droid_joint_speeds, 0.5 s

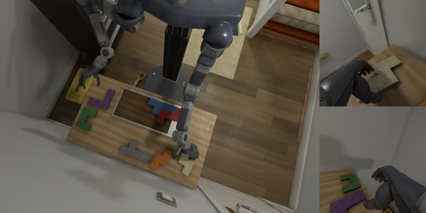R joints 101 83 -135 122 -27 -54 143, 414 -406 972, 60 3 -80, 57 -72 40, 68, tips 15 5 124, 21 88 126, 4 88 125, -12 88 122, -28 89 109. L joints -2 35 5 62 -37 -78 84, 615 319 862, 24 -4 -97, -16 -99 0, 68, tips 15 -5 124, 21 -88 126, 4 -88 125, -13 -89 122, -27 -90 109. Torso joints 638. Base. Camera 584 113 1956, -19 -6 -98, -34 94 1

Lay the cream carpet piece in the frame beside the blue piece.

[0.00, 0.00, 0.00, 0.00, 0.00, 0.00, 0.00, 0.29, 0.000, 0.000, 0.000, 0.000, 0.000, 0.000, 0.000, 0.000, 0.000, 0.000, 0.000, 0.000, 0.000, 0.000, 0.000, 0.00, -0.02, 0.00, -0.12, -0.02, 0.11, 0.09, 0.44, 0.000, -0.019, 0.000, 0.000, 0.013, 0.000, -0.001, 0.013, 0.000, 0.000, 0.018, 0.000, 0.000, 0.007, 0.001, 0.000, 0.000, 0.000, 0.000]
